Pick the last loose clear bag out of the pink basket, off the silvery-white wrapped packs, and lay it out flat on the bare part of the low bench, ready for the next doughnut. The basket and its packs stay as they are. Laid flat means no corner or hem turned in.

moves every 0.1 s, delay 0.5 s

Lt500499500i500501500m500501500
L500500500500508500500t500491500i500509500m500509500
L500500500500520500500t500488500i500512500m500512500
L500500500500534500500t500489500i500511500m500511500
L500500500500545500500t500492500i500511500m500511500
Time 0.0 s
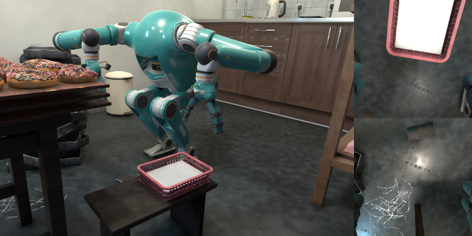C517 R413564520500600501572501430126t500425646i512574647m488574647e362511574 L523571462500600501428500569126t500575645i512426647m488426647e584519504

L500500500500551500500t500493500i500511500m500511500
L500500500500554500500t500494500i500511500m500511500
L500500500500554500500t500494500i500511500m500511500
L500500500500553500500t500494500i500511500m500511500
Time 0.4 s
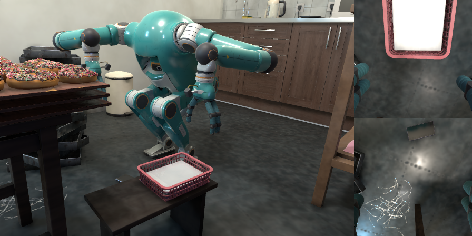C517 R413564520500600501572501430126t500425646i512574647m488574647e362511575 L523571462500600501445500583112t500565646i512436647m488436647e584518503

L500500500500553500500t500493500i500511500m500511500
L500500500500553500500t500492500i500511500m500511500
L500500500500553500500t500491500i500512500m500512500
L500500500500554500500t500491500i500512500m500512500
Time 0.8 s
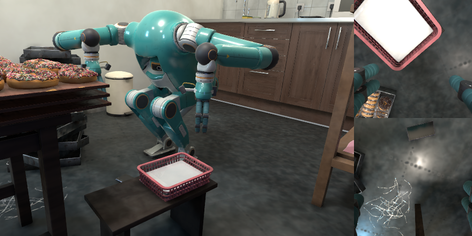C517 R413564520500600501572501430126t500425646i512574647m488574647e362511574 L523571462500600501530499596088t500556646i512451647m488451647e585514503

L500500500500554500500t500491500i500512500m500512500
L500500500500554500500t500490500i500513500m500513500
L500500500500553500500t500488500i500513500m500513500
L500500500500553500500t500488499i500512499m500512499
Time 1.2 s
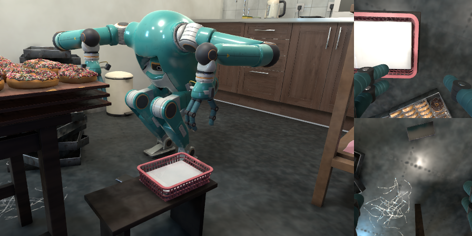C517 R413564520500600501572501430126t500425646i512574647m488574647e362511574 L523571462500600501585500553069t500548646i512462647m488462647e585512503

L500500500500553500500t500487499i500506499m500506499
L500500500500553500500t500487500i500504500m500504500
L500500500500548500500t500488500
L500500500500539500500t500497499i500504499m500504499
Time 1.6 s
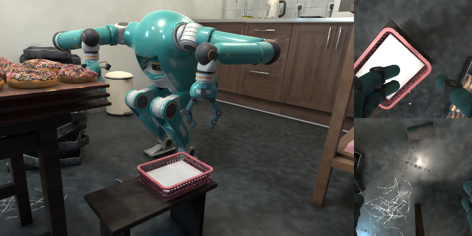C517 R413564520500600501572501430126t500425646i512574647m488574647e362511574 L523571462500600501596500474042t500536646i512477647m488477647e586510503

L500500500500525500500t500488495i500512496m500512496
L500500500500510500500t500496499i500503499m500503499
Lt500489497i500506498m500506498
Lt500502503i500494502m500494502
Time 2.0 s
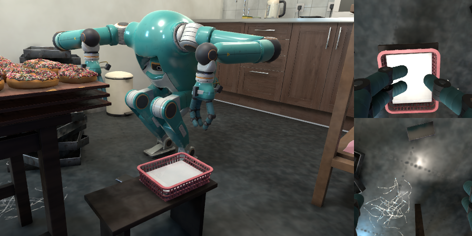C517 R413564520500600501572501430126t500425646i512574647m488574647e362511574 L523571462500600501548501412018t500521646i512485647m488485647e586508502

hold
L500500499499500500500
L500503497498502501500e501496501
L500507494496503501500t500501500e502496502
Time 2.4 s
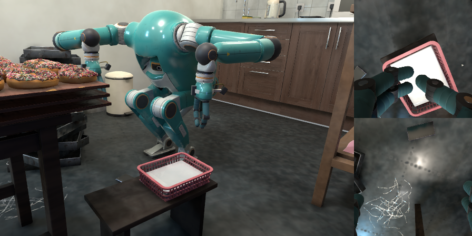C517 R413564520500600501572501430126t500425646i512574647m488574647e362511574 L523571462500600501519501402001t500511643i512492645m488492645e586507502

L501511491493505501500e502496503
L501514488490508502500e504493505
L502516486488511503500e505491507
L502517486487514503500e506489508
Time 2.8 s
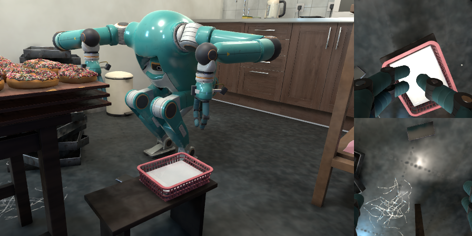C517 R413564520500600501572501430126t500425646i512574647m488574647e362511574 L523571461500600500519500402009t500513646i512488646m488488646e586507502

L502517487486517503500e506490509
L501515490484521503500e506488510
L500513494484523503500e506485510
L499511500486524503500e505484509
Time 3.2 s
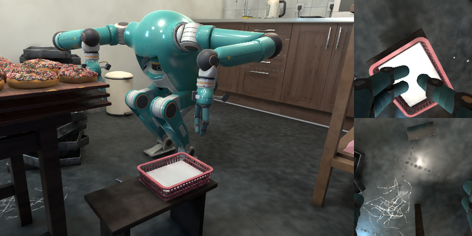C517 R413564520500600501572501430126t500425646i512574647m488574647e362511574 L524576457497599488509488401010t500514646i512487646m488487646e587504503

L497510506488525503500e504485508
L496507512489525503500e503486508
L496505516490524503500e503487508
L496504517492521503500e502489506
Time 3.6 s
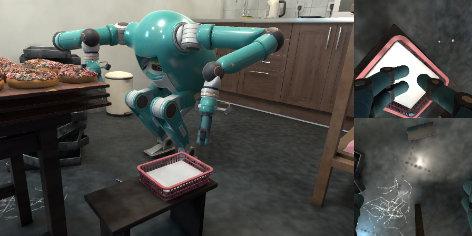C517 R413564520500600501572501430126t500425646i512574647m488574647e362511575 L524584451485593467478464409010t500514646i512487646m488487646e589497508

L497503518495518502500
L497502516497513502500
L498501511498509502500
L499501506499505501500
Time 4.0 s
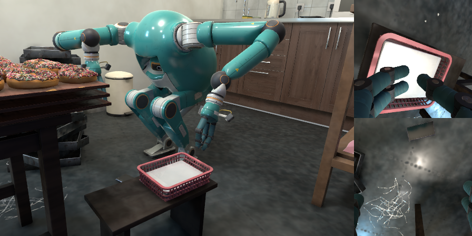C517 R413564520500600501572501430126t500425646i512574647m488574647e362511575 L522587454469587460452450428010t500514646i512487646m488487646e590492510

hold
hold
hold
L494502495
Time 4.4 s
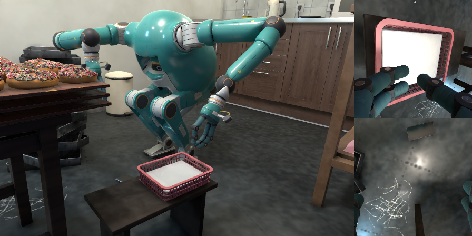C517 R413564520500600501572501430126t500425646i512574647m488574647e362511575 L520588462457582463438443446010t500514646i512487646m488487646e591488512

L486506489
L479510485
L475512482
L472512480500499500500
L472513480
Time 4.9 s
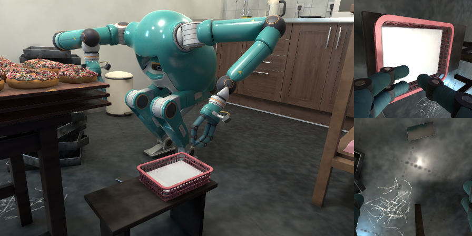C517 R413564520500600501572501430126t500425646i512574647m488574647e362511575 L520588462456582464437443448010t500514646i512487646m488487646e590488512

L473515481
Re500501500 L474517481e480521477
L475518481e479521479
L477519482
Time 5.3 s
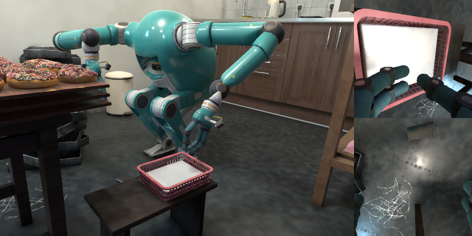C517 R413564520500600501572501430126t500425646i512574647m488574647e362511575 L510593455456582464437443448010t500514646i512487646m488487646e585497501

L485517488
L493515495
L498512499
L499509499
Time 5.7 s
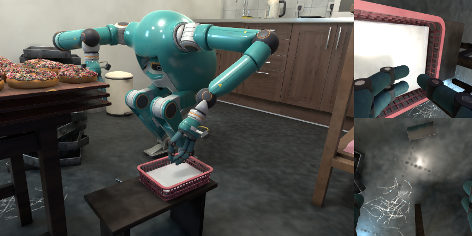C517 R413564520500600501572501430126t500425646i512574647m488574647e362511574 L500599447456582464437443447010t500514646i512487646m488487646e578503492

L500506500
L500505501
hold
L501503500
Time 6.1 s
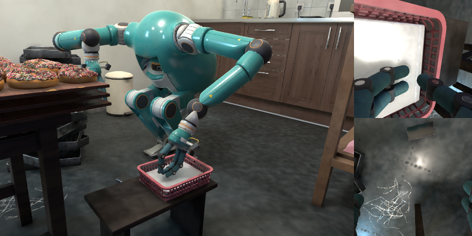C517 R413564520500600501572501430126t500425646i512574647m488574647e362512574 L493607442456582463437443447010t500514646i512487646m488487646e571511486

Li500496502m500496502
Li500495502m500495502
L501502501
L501501503500499500500i500494503m500494503
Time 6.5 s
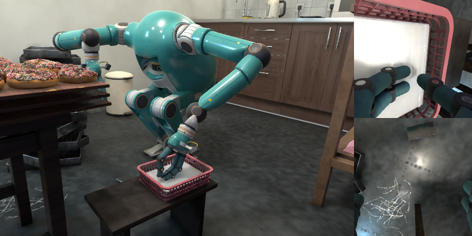C517 R413564520500600501572501430126t500425646i512574647m488574647e362512574 L493610441456582463437443448007t500514646i512490645m488490645e571514486

L501501506m500493503
L504501504i500493503
L507502500i500494502m500494502
L508503497m500494502
L507503497i500494502m500493502
L505503501
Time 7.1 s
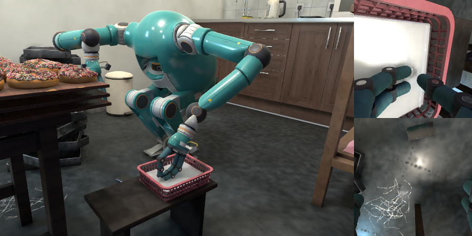C517 R413564520500600501572501430126t500425646i512574647m488574647e362512574 L493609442456582463437443447008t500514646i512489646m488489646e572514487

L502503505i500493502
L500503508i500493501
L500503508
L503503504
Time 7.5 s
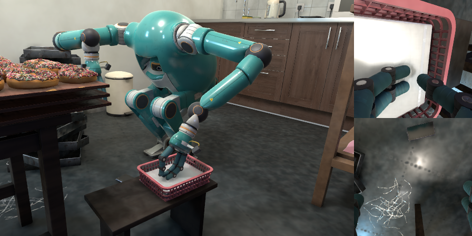C517 R413564520500600501572501430126t500425646i512574647m488574647e362512574 L495609442456582463437442447009t500514646i512488647m488488647e572513487

L507503501m500493502
L510503501
L511503503i500494502m500492501
L512503507
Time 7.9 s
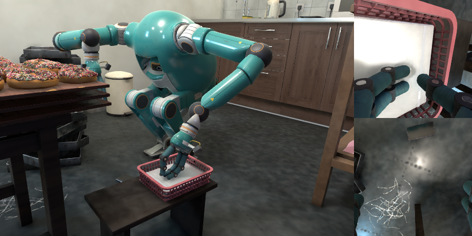C517 R413564520500600501572501430126t500425646i512574647m488574647e362512574 L495609444456582463437442447009t500514646i512488647m488488647e573513488

L512503510
L512503511m500493502
L513503510
L512503509
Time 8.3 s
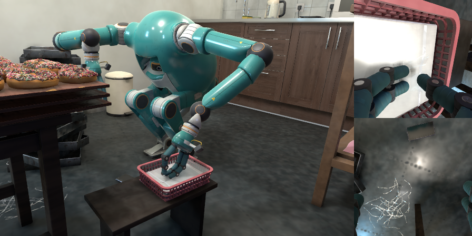C517 R413564520500600501572501430126t500425646i512574647m488574647e362512574 L497609444456582463437442447010t500514646i512487646m488488647e574513489

L510503508i500494503m500494503
L509503506
L508503505
hold
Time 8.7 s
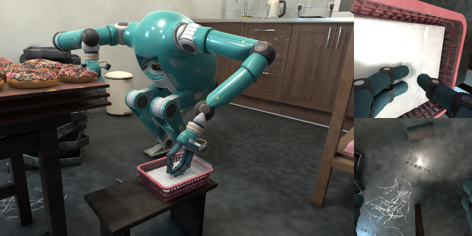C517 R413564520500600501572501430126t500425646i512574647m488574647e362512574 L501609448456582463437442447010t500514646i512487646m488486646e578512493

hold
L502504501
Le502506504
Li500493502
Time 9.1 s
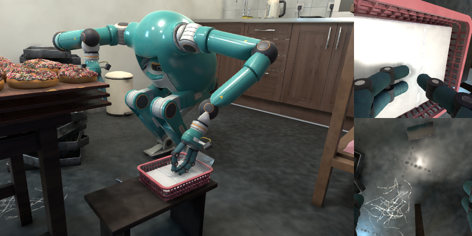C517 R413564521500600501572501430126t500425646i512574647m488574647e362512574 L505609451456582463438442447010t500514646i512487647m488487646e581511496

hold
hold
Lm500492503
L502500501i500492502
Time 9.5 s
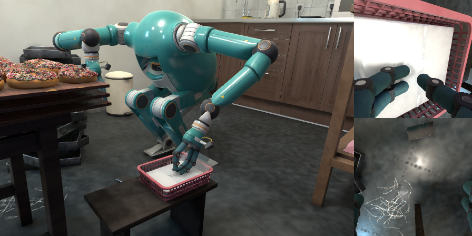C517 R413564521500600501572501430126t500425646i512574647m488574647e362512574 L506609452456582463437442447009t500514646i512488647m488487647e581511497

L502494501
L501485501m500493502
L501473501i500500499m500498500
L508472507498500502500t500508500i500497498m500496498
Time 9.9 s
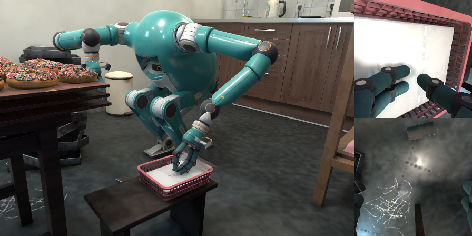C517 R413564521500600501572501430126t500425646i512574647m488574647e362512574 L506609452456582463437442447009t500514646i512488647m488488646e582512498

L518480514496500505500t500517500i500489499m500490498
L525487519494500507500t500519500i500485499m500486498
L528491522494500507500t500513500m500489499
L529495522494500508500
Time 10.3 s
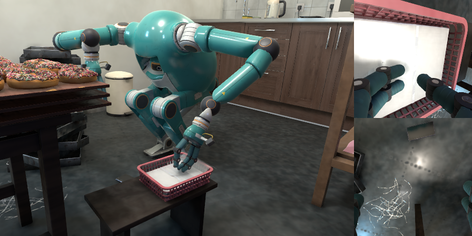C517 R413564520500600501572501430126t500425646i512574647m488574647e362512574 L506602452456582463437443447016t500514646i512481648m488481649e583504498

L529497522494501508500m500498500
L528499523494500507500
L528501523494500507500
L526509520494500507500
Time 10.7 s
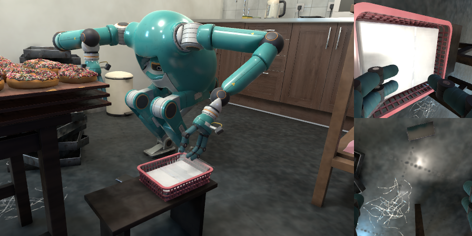C517 R413564520500600501572501430126t500425646i512574647m488574647e362512575 L514596459450576458442435451043t500531646i512471647m488471647e590502510

L522519516495500507500
L514524511497500505500
L506522505
L500519500e497515495
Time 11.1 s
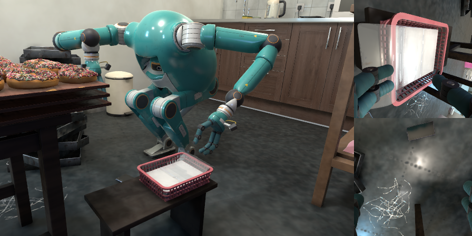C517 R413564520500600501572501430126t500425646i512574647m488574647e362512574 L526594469442566451450425458050t500534646i512467646m488467647e598504534

L496517496
L491512493
L486505489
L485501488
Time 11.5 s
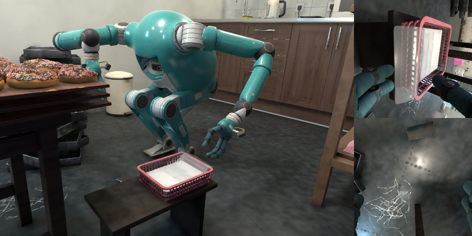C517 R413564520500600501572501430126t500425646i512574647m488574647e362512574 L534603476437557447456418463050t500534646i512467646m488467647e598514550

L487500490
L492499494t500497499i500501500m500502500
L497498498t500490498i500507499m500507499
L501497500t500495500i500505500m500505500
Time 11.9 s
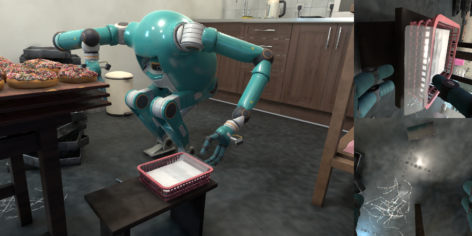C517 R413564520500600501572501430126t500425646i512574647m488574647e362511575 L531608474437557447456418463050t500534646i512467646m488467647e597519547

L502497501i500504500m500504500
L502497502t500497501i500504501m500504501
L503497502t500497500i500504500m500504500
L503498502t500495500i500505500m500505500
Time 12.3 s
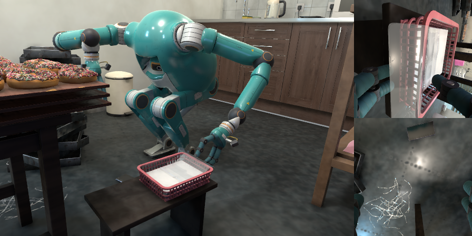C517 R413564520500600501572501430126t500425646i512574647m488574647e362511574 L527608470437558448456418463048t500533645i512467646m488468647e596522543

L502499502t500496500i500505500m500504500
L502500502t500495500i500505500m500505500
L503502502t500496500i500505500m500505500
L503503502t500495500i500505500m500505500
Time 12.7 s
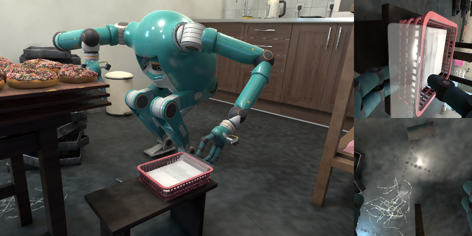C517 R413564520500600501572501430126t500425646i512574647m488574647e362511574 L527607470437558448456418463036t500527646i512473647m488474647e596520543

L502503501t500495500i500505500m500505500
L502502501t500497499i500502499m500502499
Lt500490496i500508497m500509497
Lt500497499i500502499m500503499
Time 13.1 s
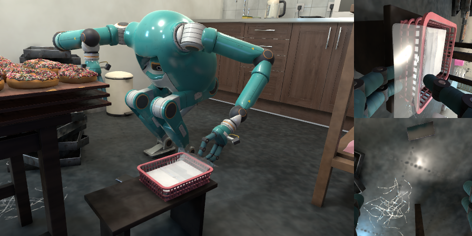C517 R413564520500600501572501430126t500425646i512574647m488574647e362511574 L528606471437558447456418463025t500521645i512479646m488479647e596520544

Lt500492497i500506498m500506498
Lt500489496i500509498m500508497
Lt500502501i500498501m500499501
Lt500509504i500495503m500494503
